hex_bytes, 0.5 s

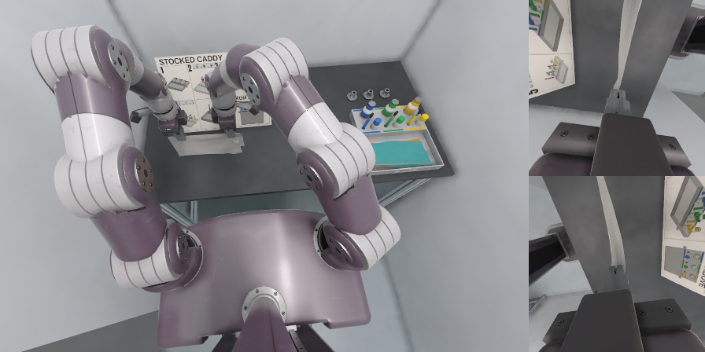R -113 664 456, 0 100 -1, -10 1 100, 2. L -283 663 443, 1 100 0, 9 0 -100, 2. Base. Head -6 66. Camera 854, 0 91 41, 100 0 0

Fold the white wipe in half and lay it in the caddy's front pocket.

800800800800800800F0A800800800800800800FE77FE14B7F7800800
